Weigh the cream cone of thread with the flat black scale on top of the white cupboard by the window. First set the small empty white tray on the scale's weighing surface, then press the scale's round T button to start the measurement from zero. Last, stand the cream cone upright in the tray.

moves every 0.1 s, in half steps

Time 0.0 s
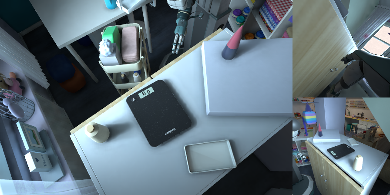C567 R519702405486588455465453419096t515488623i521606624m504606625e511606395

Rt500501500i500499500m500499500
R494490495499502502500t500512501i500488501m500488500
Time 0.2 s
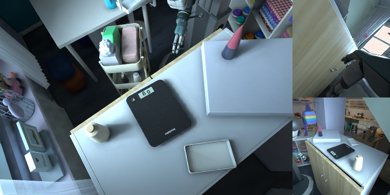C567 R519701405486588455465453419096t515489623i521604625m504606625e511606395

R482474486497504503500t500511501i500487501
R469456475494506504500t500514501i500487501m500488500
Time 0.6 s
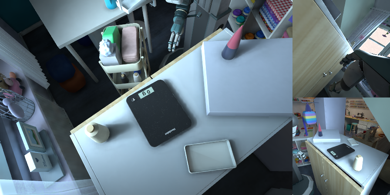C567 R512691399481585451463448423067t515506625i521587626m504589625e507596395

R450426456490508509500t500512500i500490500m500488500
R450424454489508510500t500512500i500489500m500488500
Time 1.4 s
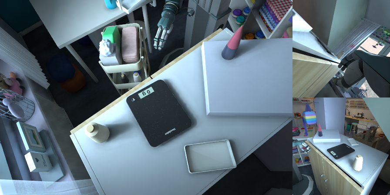C567 R495658375469577444469436430032t515523624i521570625m504571625e505554402

R494430421504490506500t500501500
R502438416504488506500
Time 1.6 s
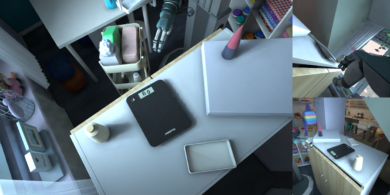C567 R495651366470577444473436428034t515523624i521571626m504571625e509543406

R509446410505488504500t500500501
R516456404505486502500
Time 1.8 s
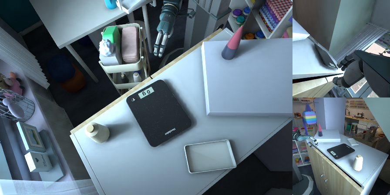C567 R496646356471578444477437425033t515523625i521571626m504571625e514535410

R523466403506486501500
R529474401506486501500
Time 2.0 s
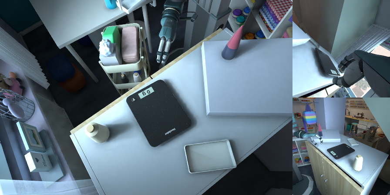C567 R499643346474579444481439423034t515522625i521571626m504571625e518531412

R531482400507486499500
R534488399507486499500
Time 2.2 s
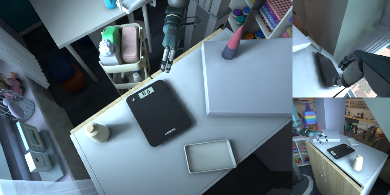C567 R502641335477580445485442420034t515522625i521571626m504571625e521530412

R538492401508488497500
R539494402511488496500
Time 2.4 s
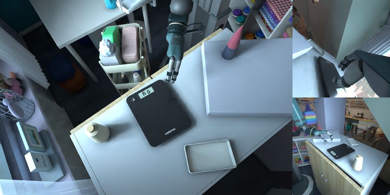C567 R506640324480583447488444418034t515522625i521571626m504571625e524531410

R539494402512488497500
R540496400512490497500
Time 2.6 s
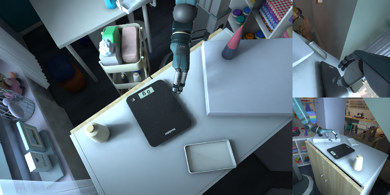C567 R510640314483585450491449415034t515522625i521571626m504571625e526532408

R542498401513490495500
R542500401515490496500
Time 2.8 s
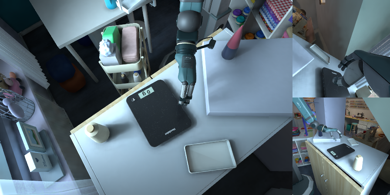C567 R513640306485587453493452413034t515522625i521571626m504571625e528535406

R544500401517492497500
R544502401518492495500
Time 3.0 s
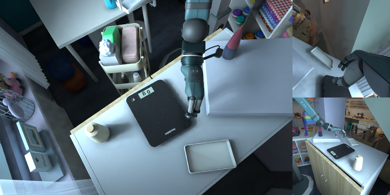C567 R519639293489591460496459409034t515522625i521571626m504571625e530539403

R546504402519492496500
R544512406519494496500
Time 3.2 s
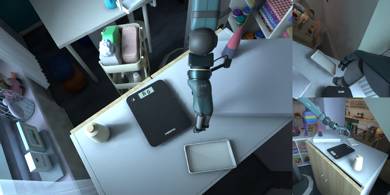C567 R522640285490593465497465406034t515522625i521571626m504571625e532545399

R541520413519494496500
R531532435514496498500
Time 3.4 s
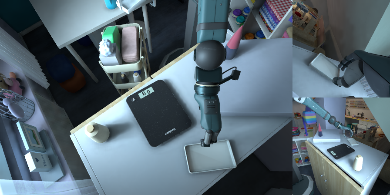C567 R527642276493596472499472404034t515522625i521571626m504571625e534554394

R518542464507498499500
R508536488503500499500
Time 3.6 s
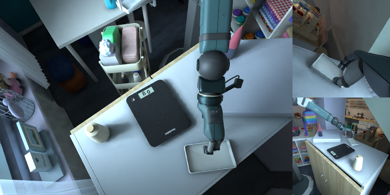C567 R529647271493597476500476403034t515522625i521571626m504571625e535562391

R501518498
hold
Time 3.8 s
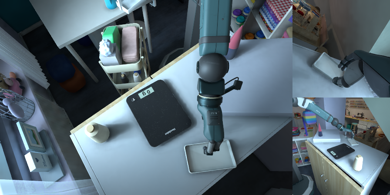C567 R529648271494597476499476403034t515522625i521571626m504571625e535564391

hold
R500504500t500503500i500498500m500499500
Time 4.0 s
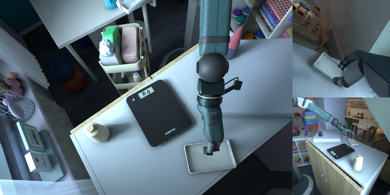C567 R529648271494597476499476403034t515522625i521571626m504571625e535564391

R502516501t500506500i500494500m500495500
R504530502t500506500
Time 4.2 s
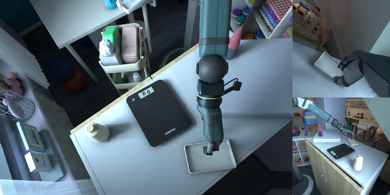C567 R530650271494597476499476403027t515526625i521567626m504569625e535565390

R504536502t500506500i500494500m500495500
R503536503500500500500t500505500i500494500m500495500
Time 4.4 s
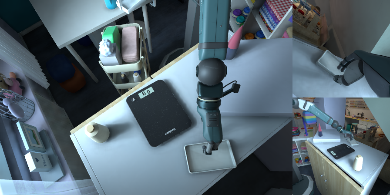C567 R530654272494597476499476403021t515529625i521564626m504566625e535567390

R502528501t500505500i500494500m500495500
R502522501t500505500i500493500m500495500
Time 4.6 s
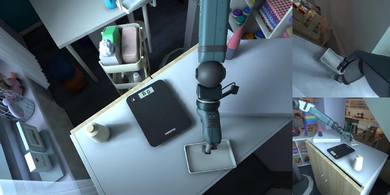C567 R530657272494597476500476403014t515532625i521560626m504562626e535569389

R500512500t500505500i500493500m500494500
R499504502t500505500i500493500m500495500
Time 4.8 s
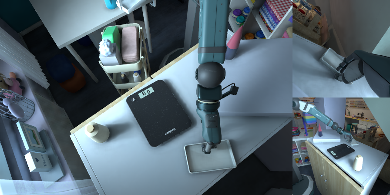C567 R530658272494597476500476403008t515535625i521556626m504559626e535570389

Rt500505500i500493500m500494500
Rt500505499m500494499
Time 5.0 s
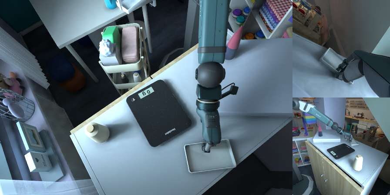C567 R530658272494597476499476403002t515538625i521553626m504556626e535570389

Rt500504500m500494500
Rt500505498i500495498m500499499
Rt501514495i499489496m500497498
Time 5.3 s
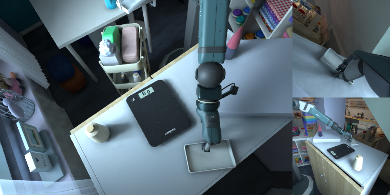C567 R530658272494597476500476403000t515538625i521552626m504554626e535570389

Rt502522490i498485493m500494495
Rt503524490i498483493m500492496
